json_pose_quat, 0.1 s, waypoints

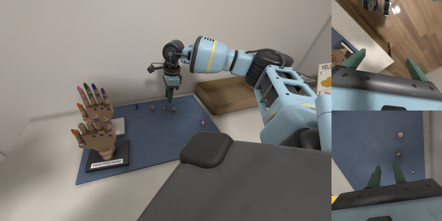R 484 -489 126, 5 6 -100, 75 -66 0, 33. L 322 173 367, 0 0 -100, 0 100 0, 110. Base. Head -52 40. Camera 177 -67 488, 47 -61 -64, -79 -61 0
{"right": {"position": [0.484, -0.489, 0.126], "rotation": [0.017, -0.910, -0.413, -0.038], "gripper": 0.033}, "left": {"position": [0.322, 0.173, 0.367], "rotation": [0.001, 0.000, 1.000, -0.001], "gripper": 0.110}, "base": [0.000, 0.000, 0.000], "head": [-0.916, 0.700]}

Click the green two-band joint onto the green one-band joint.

{"right": {"position": [0.481, -0.510, 0.109], "rotation": [0.008, -0.910, -0.413, -0.022]}, "left": {"position": [0.322, 0.174, 0.366], "rotation": [0.000, 0.000, 1.000, 0.000]}, "base": [0.000, 0.000, 0.001], "head": [-0.915, 0.696]}
